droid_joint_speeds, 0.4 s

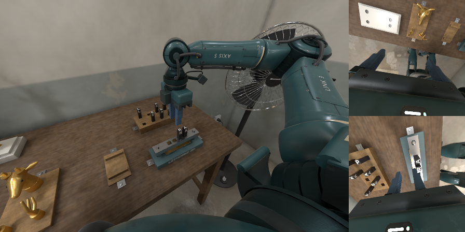R joints 119 55 -104 117 -70 91 -29, 385 -217 929, 0 0 -100, -100 0 0, 29. L joints -9 125 45 112 -44 103 -135, 308 280 1091, 0 0 -100, 0 -100 0, 110. Torso joints 257. Base. Head -31 38. Camera 103 -45 1197, 68 -41 -62, -51 -86 0

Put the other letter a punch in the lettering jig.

[-0.21, -0.46, -0.04, -1.04, -0.07, -0.01, -0.59, 0.73, 0.00, 0.00, 0.00, 0.00, 0.00, 0.00, 0.00, 0.00, -0.002, 0.000, 0.000, 0.000, 0.00, 0.00]
